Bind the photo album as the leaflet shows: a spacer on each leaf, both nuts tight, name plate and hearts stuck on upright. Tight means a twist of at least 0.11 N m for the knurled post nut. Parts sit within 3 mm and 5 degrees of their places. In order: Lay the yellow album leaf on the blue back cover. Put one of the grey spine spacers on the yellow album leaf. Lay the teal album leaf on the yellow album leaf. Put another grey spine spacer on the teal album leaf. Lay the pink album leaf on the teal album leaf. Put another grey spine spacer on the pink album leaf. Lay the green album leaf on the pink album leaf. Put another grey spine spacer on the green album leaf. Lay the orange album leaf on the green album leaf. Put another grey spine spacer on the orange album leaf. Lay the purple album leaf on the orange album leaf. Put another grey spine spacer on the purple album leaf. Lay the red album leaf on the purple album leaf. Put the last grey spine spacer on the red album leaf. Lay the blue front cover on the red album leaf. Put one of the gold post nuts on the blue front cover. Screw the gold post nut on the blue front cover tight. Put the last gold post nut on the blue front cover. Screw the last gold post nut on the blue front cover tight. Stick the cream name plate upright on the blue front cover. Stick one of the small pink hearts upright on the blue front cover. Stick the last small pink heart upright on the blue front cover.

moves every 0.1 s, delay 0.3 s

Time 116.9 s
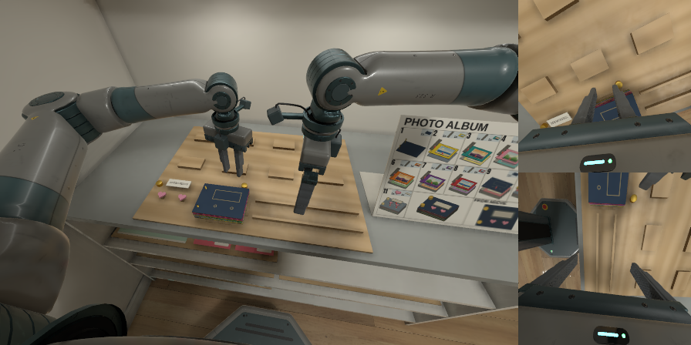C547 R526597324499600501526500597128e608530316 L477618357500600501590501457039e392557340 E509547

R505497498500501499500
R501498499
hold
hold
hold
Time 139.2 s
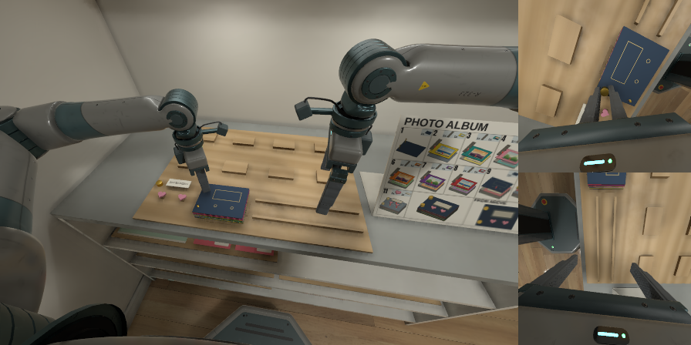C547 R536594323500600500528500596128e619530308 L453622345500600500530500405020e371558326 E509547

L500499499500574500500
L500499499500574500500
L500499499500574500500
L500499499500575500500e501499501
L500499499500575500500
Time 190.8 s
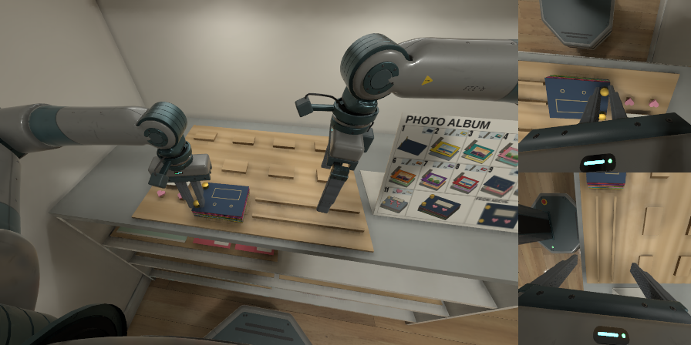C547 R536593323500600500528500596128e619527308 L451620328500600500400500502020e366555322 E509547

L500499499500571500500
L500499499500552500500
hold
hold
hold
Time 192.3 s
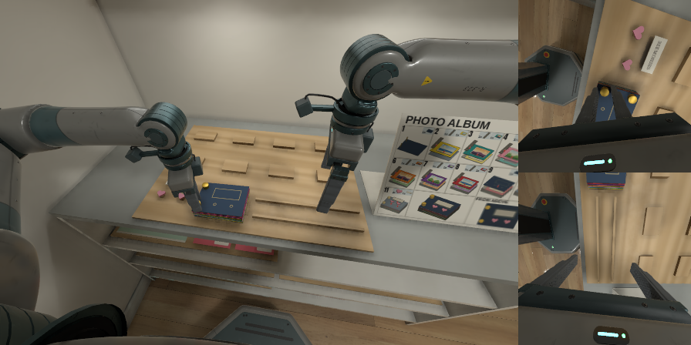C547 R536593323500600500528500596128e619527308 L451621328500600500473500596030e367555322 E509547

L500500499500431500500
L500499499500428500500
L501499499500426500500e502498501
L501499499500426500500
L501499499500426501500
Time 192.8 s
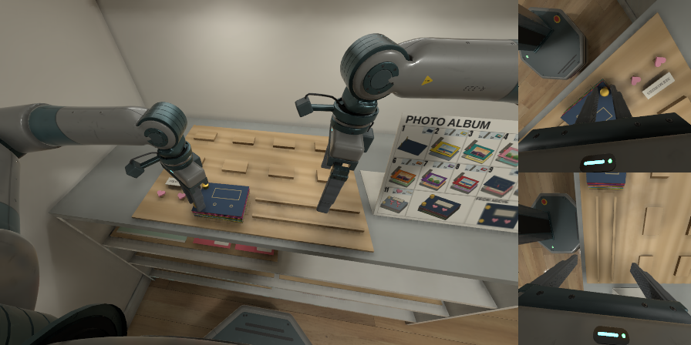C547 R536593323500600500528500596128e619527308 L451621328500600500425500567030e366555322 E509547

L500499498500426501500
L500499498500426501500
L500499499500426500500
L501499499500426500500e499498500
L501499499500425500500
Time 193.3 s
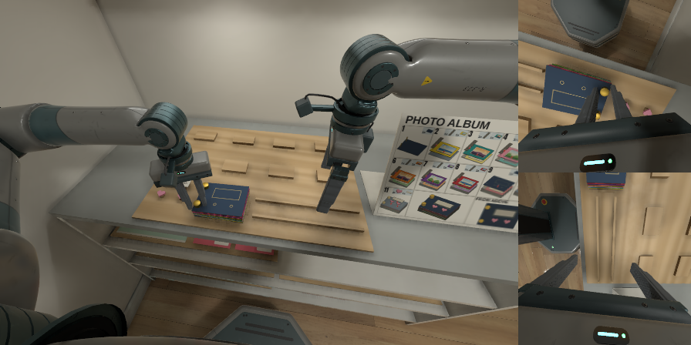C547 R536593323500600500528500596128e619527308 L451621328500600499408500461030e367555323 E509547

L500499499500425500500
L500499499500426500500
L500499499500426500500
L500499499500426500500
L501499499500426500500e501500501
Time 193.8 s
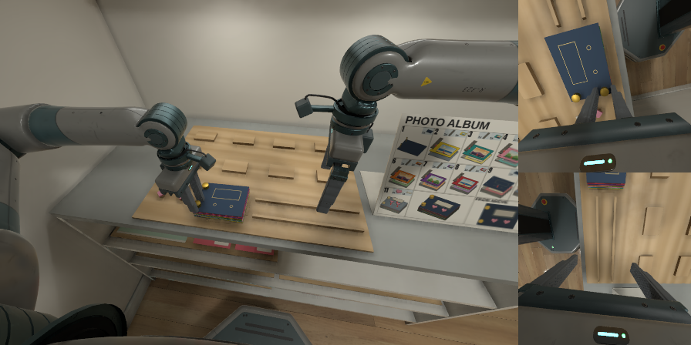C547 R536593323500600500528500596128e619528308 L451621328500600500486500401030e366555322 E509547

L501499499500426500500
L501499499500426500500
L500499499500426500500
L500499499500426500500e501498501
L500499499500426500500
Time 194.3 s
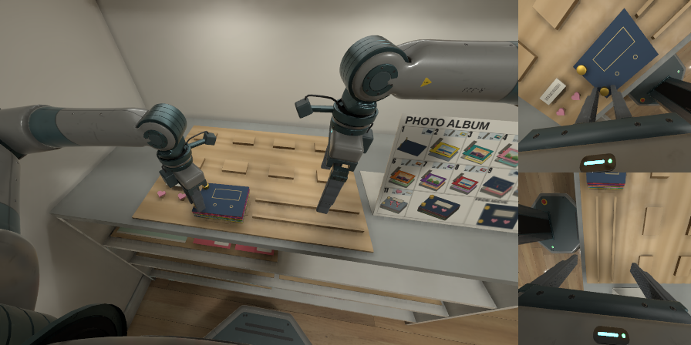C547 R536593323500600500528500596128e619528308 L451621328500600500578500437030e366555322 E509547

L501499499500426500500
L501499499500426500500
L501499499500426500500
L500499499500426500500
L500499499500429499500e500500499
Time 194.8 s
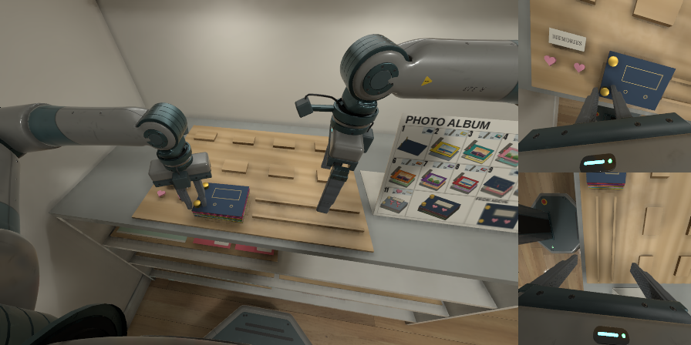C547 R536593323500600500528500596128e619527308 L451621328500600500597500524030e367555322 E509547

L500499499500448499500
hold
L501500499500488500500
L501500499500496500484
hold
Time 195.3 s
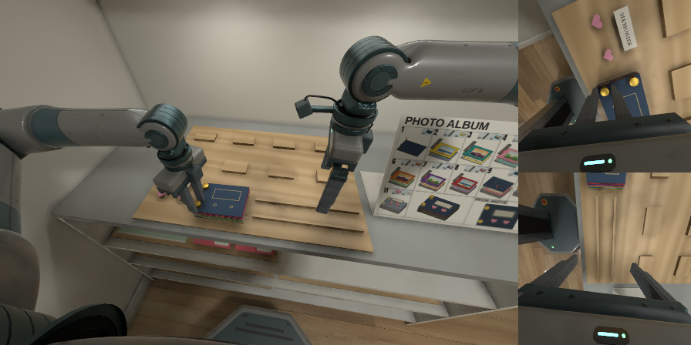C547 R536594323500600500528500596128e619528308 L451621328500600500531500595030e367556322 E509547

L500499499
hold
L500499499500504500492
L500499499500523500500
L500499499500545500500
L500499499500562500500
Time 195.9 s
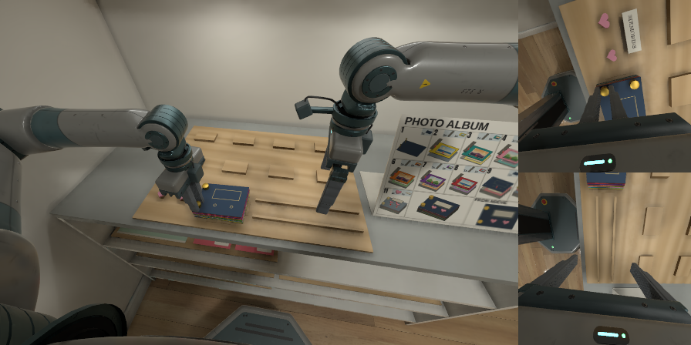C547 R536594323500600500528500596128e619528308 L451622328500600500525500597020e366556322 E509547

L500499499500570500500e502498501
L500499499500573500500
L500499499500574500500
L500499499500574500500
L501499499501574500500
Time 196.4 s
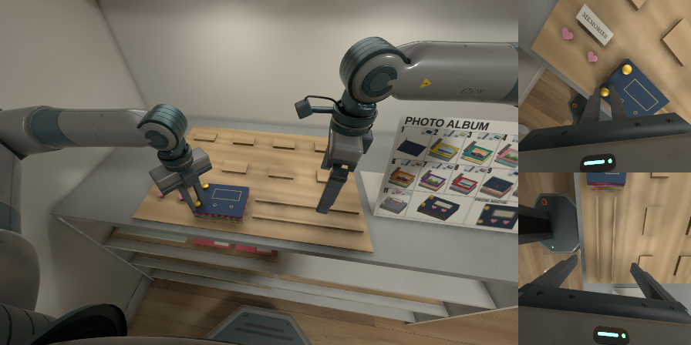C547 R536594323500600500528500596128e619528308 L451621328500600500581500559020e366556322 E509547

L501499499501574500500e502500501
L500499499501575500500
L500499499500575500500
L500499498500575500500
L501499499500575500500e500497501
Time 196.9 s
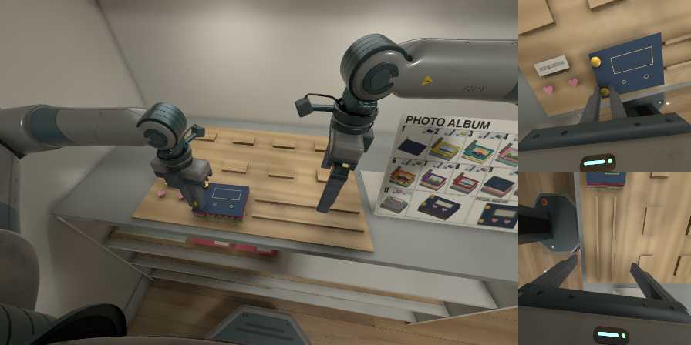C547 R536593323500600500528500596128e619528308 L451621328500600500593500463020e366555322 E509547

L501499499500575500500
L501499498500575500500
L501499498501575500500
L501499498501576500500
L500499498500576500500
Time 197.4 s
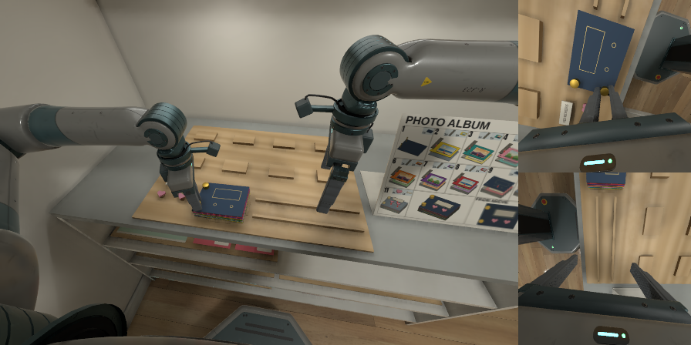C547 R536593323500600500528500596128e619528308 L451621328500600499516499401021e366555322 E509547

L500499498500575500500e500499500
L500499498500575500500
L500500498500575500500
L500500498500575501500
L500500499500575500500
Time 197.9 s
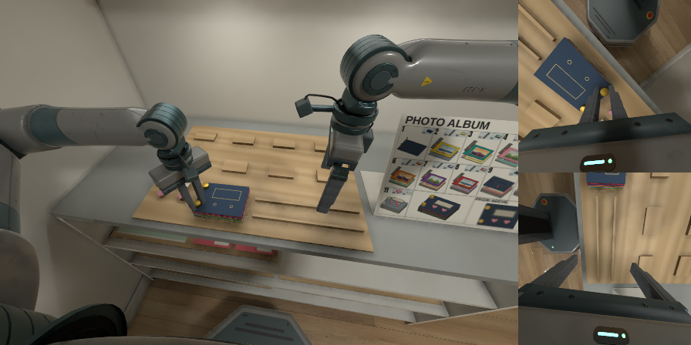C547 R536593323500600500528500596128e619528308 L451621328500600500424500436021e366556322 E509547

L500499499500572500500
L500499499500553500500
hold
hold
hold
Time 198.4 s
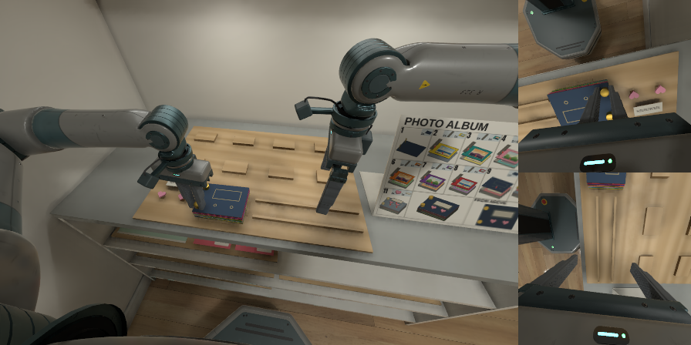C547 R536594323500600500528500596128e619528308 L451622328500600499405500530021e367556322 E509547

hold
hold
L501499499500501500515
hold
hold
hold
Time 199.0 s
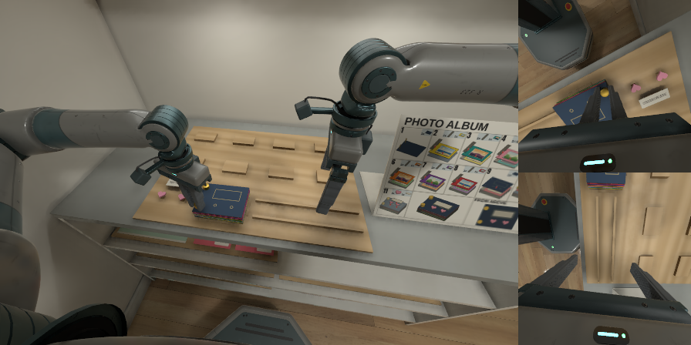C547 R536594323500600500528500596128e619528308 L451622328500600500411500546020e367557323 E509547

L500498500501499500500
L498492502501494500500e498492499
L495485505500486500500
L488483513500469500500
L479486522500454500513
L471492531500443500500
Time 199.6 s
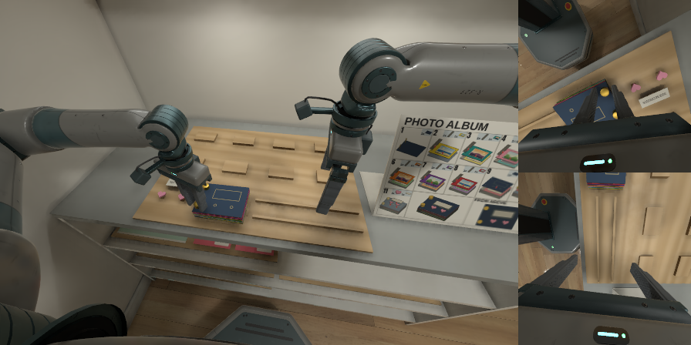C547 R536594323500600500528500596128e619528308 L451622328500600500411500546035e367556322 E509547

L466496537500438500500
L463498540500436500500
L462500541501436500500e485499482
L466502537501436501500e487499486
L471504532501436501500e492501491
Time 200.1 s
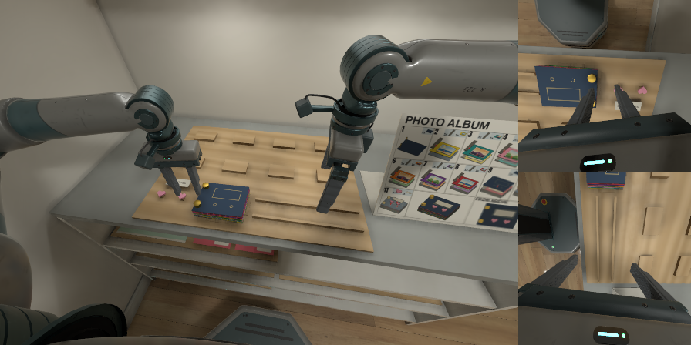C547 R536593323500600500528500596128e619528308 L443616338500600499401500487048e361552317 E509547

L478507523500436501500e495502494
L485508515500439501500
L492506508501456500500
L497503503501475500500
hold
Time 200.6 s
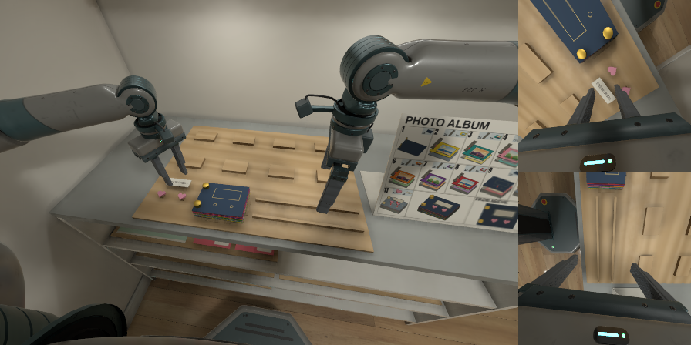C547 R536593323500600500528500596128e620528308 L430618352500600499449500414048e355553311 E509547

hold
hold
hold
L501507499
L502514499
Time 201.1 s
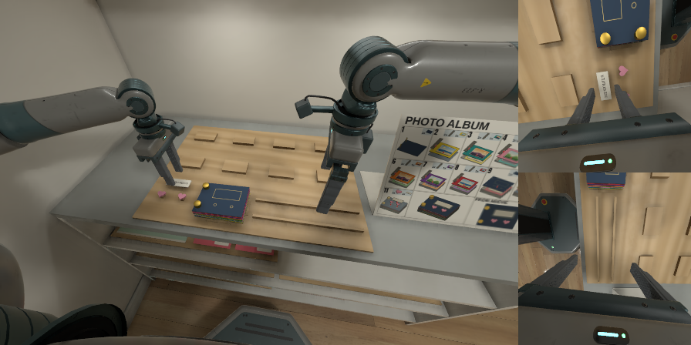C547 R536594323500600500528500596128e620528308 L427620354501600500485500401048e355554310 E509547

L503519499
L502519499
L501513500
L501507499
hold
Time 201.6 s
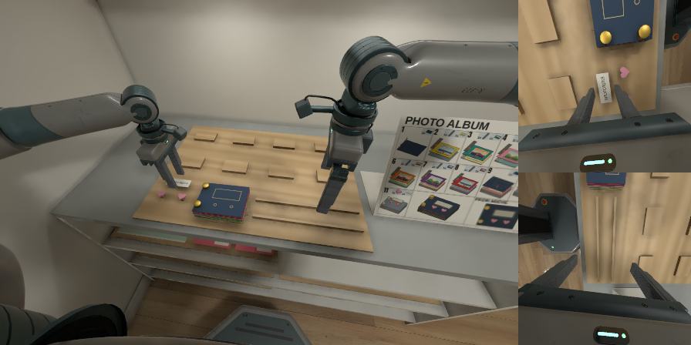C547 R536594323500600500528500596128e619528308 L428624354500600500485500401048e355555310 E509547

hold
hold
L501499499500500500475
hold
hold
hold
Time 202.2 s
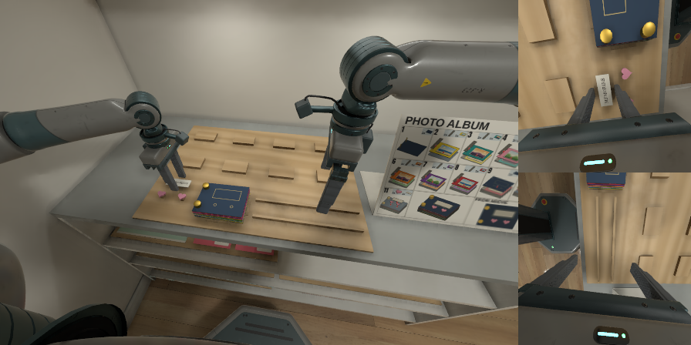C547 R536594323500600500528500596128e619528308 L428627354500600500485500401048e355557310 E509547

hold
L500499499500500501493
hold
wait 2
L501489499
L504478498
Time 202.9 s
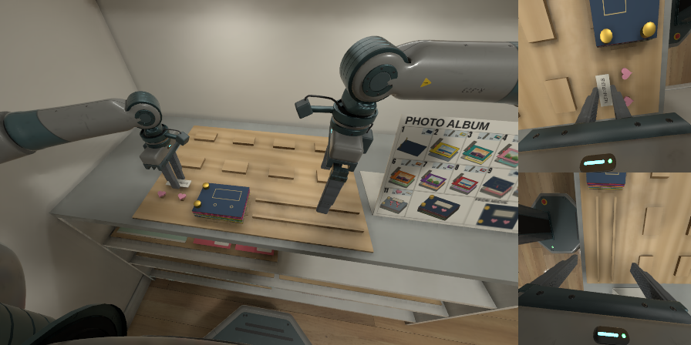C547 R536594323500600500528500596128e619528308 L428627354500600500485499401029e355557310 E509547

L517469493
L533468487
L549475481500500500500e527488529
L560485476e535491536
L566493474e544494541
L569496473e551497543
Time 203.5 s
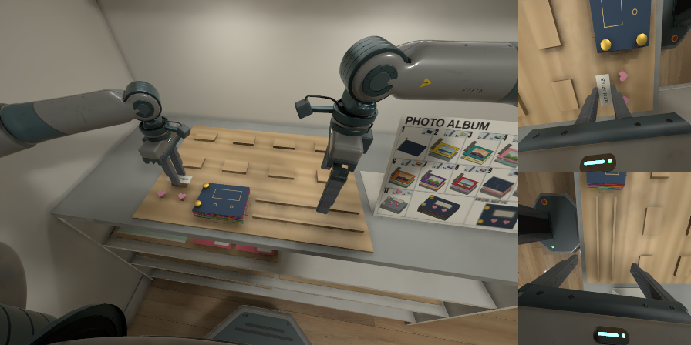C547 R536594323501600500528500596128e620528308 L432619353500600500485500401029e357554313 E509547

L567497473e553497541
L562497475
L550497479
L537498484
L522499490500501499500
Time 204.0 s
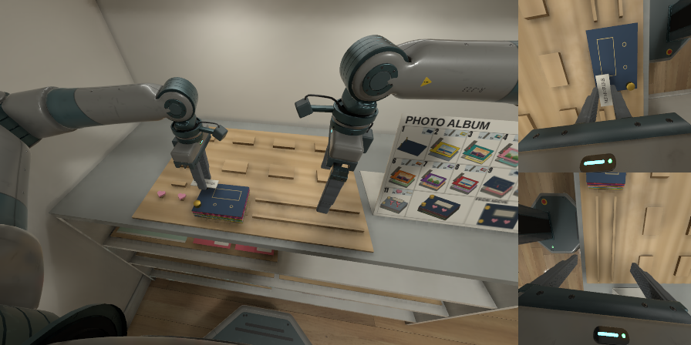C547 R536593323500600500528500596128e619528308 L457615343499600500485500401029e374551329 E509547

hold
hold
hold
hold
L501504499500500498500
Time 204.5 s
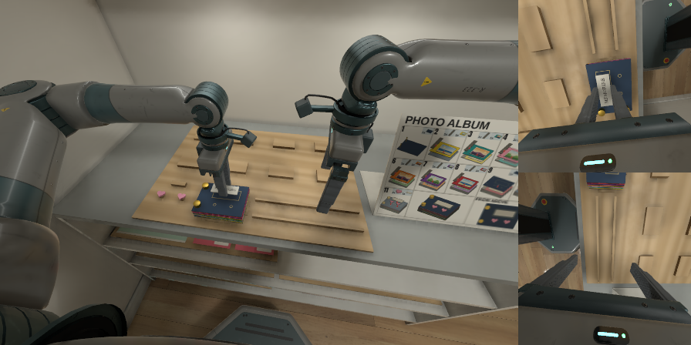C547 R536593323500600500528500596128e619528308 L471615338500600500485500401029e387550337 E509547

L501509499500501497500
L501512499500501496500
L500513499
L500510499
L500507499
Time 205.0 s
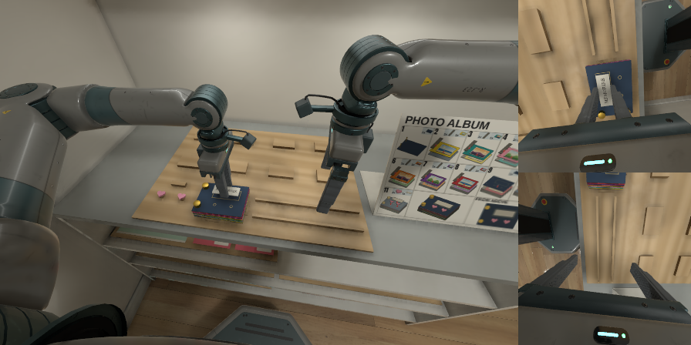C547 R536593323500600500528500596128e619528308 L472617338502600500484500401029e386551336 E509547

L501504499
hold
hold
hold
hold
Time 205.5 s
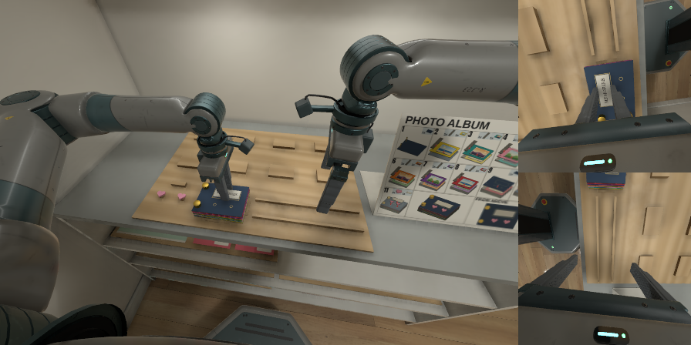C547 R536593323500600500528500596128e619528308 L472620338504600500483500401029e385555335 E509547

hold
hold
L499499499
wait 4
L500499499500500500514
L500499499500500500508
hold
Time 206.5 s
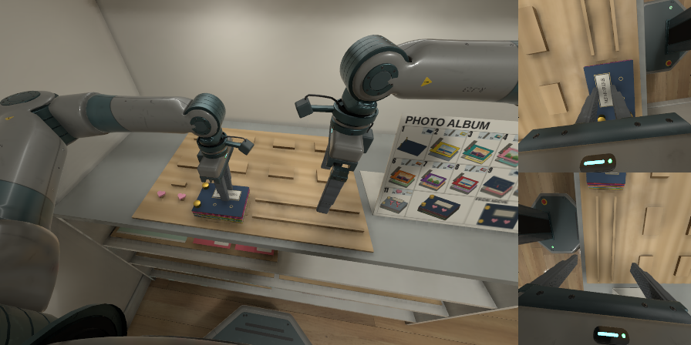C547 R536593323500600500528500596128e619528308 L472621338504600500483500401029e384555335 E509547

hold
L500497499
L500492499
L500490499
L500492499
hold
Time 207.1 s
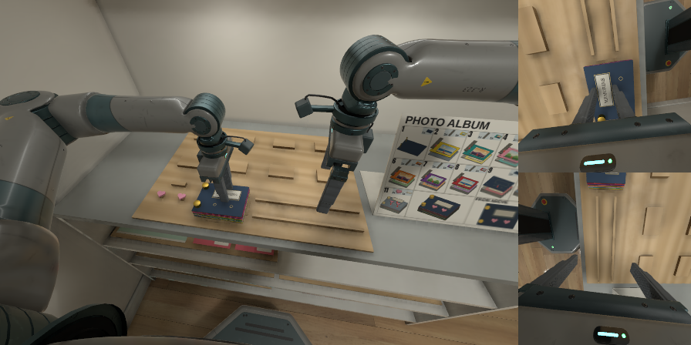C547 R536593323500600500528500596128e619528308 L472620338504600499483500401037e384555335 E509547

hold
hold
L500499499500500500470
hold
hold
hold
